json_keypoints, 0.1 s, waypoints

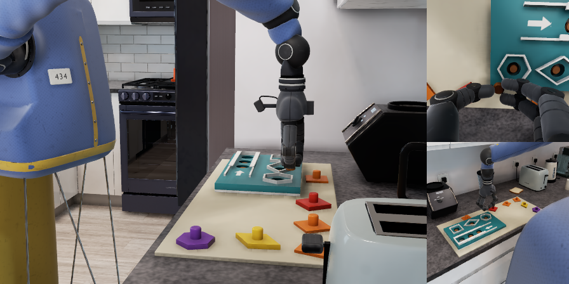R 766 43 75, 2 0 -100, -28 96 -1, 10, tips 0 -17 159, 15 15 160, -15 15 160. Camera 1178 -1111 370, -46 87 -19, 88 47 0
{"arm": {"points": [764.4, 42.6, 194.5, 770.6, 28.3, 74.6, 762.3, 56.8, 74.4], "thumb": [0.0, -17.3, 158.7], "index": [15.2, 15.1, 160.0], "middle": [-15.2, 14.6, 160.0]}}

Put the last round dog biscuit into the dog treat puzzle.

{"arm": {"points": [709.7, 101.0, 197.4, 713.0, 91.5, 77.5, 707.5, 110.8, 77.4], "thumb": [0.0, -12.7, 156.5], "index": [15.2, 12.5, 158.4], "middle": [-15.2, 11.3, 158.5]}}
